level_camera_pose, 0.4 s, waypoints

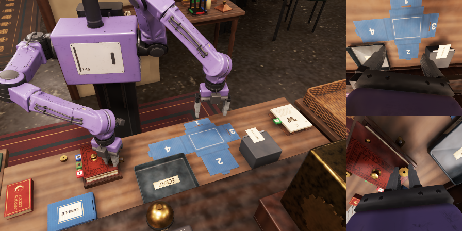R -232 794 581, 0 100 0, 96 0 -29, 24. L 142 667 713, 0 100 0, 100 0 7, 94. Base. Camera 869, 0 69 72, 100 0 0
R442699395500600500596500471024 L535667428500600500600500507094 B500500500

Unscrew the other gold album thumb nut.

R442699395500600500572500431036
